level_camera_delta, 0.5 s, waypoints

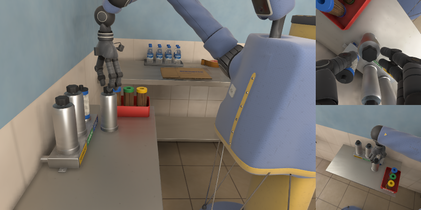R -196 304 935, 0 100 0, 68 0 -73, 52, tips 0 -38 177, 15 37 178, -15 36 178. Base. Camera 511, 2 39 92, 100 -5 0

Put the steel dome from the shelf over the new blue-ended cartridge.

R500514500500500500466t500512500i500488500m500488500 B500500500
